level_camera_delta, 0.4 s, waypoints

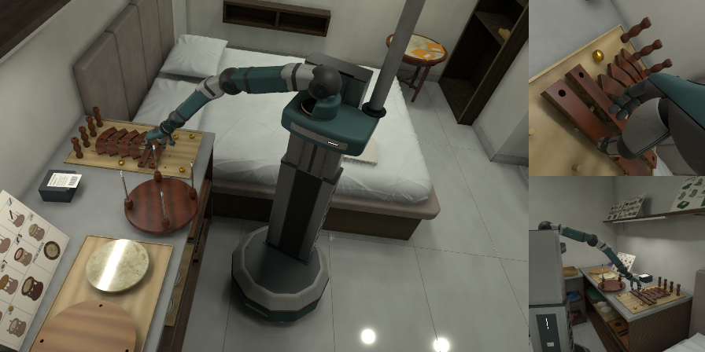R -377 1197 1326, 2 98 21, -100 0 8, 38, tips 15 20 124, 24 73 125, 7 73 125. Base. Camera 2048, 8 71 70, 99 -11 0

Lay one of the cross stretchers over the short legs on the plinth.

R504536500500500500501t500501500i500500500m500500500 B500500500
